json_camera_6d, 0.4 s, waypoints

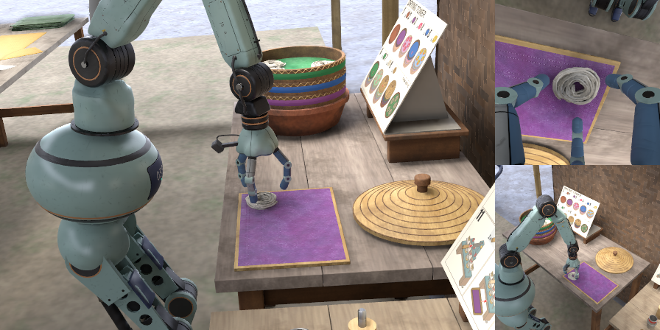R 31 51 1552, 9 92 38, 33 -39 86, 88, tips 0 -52 147, 45 26 147, -45 26 147. Base. Camera 690, -8 -92 -38
{"arm": {"position": [0.031, 0.051, 1.552], "rotation": [-0.941, -0.051, 0.334, 0.327, -0.389, 0.861], "gripper": 0.088, "thumb": [0.000, -0.052, 0.147], "index": [0.045, 0.026, 0.147], "middle": [-0.045, 0.026, 0.147]}, "base": [0.000, 0.000, 0.000]}

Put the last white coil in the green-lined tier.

{"arm": {"position": [0.033, 0.073, 1.561], "rotation": [-0.941, -0.050, 0.334, 0.327, -0.389, 0.861], "gripper": 0.069, "thumb": [0.000, -0.045, 0.146], "index": [0.037, 0.021, 0.146], "middle": [-0.037, 0.021, 0.146]}, "base": [0.000, 0.000, 0.000]}
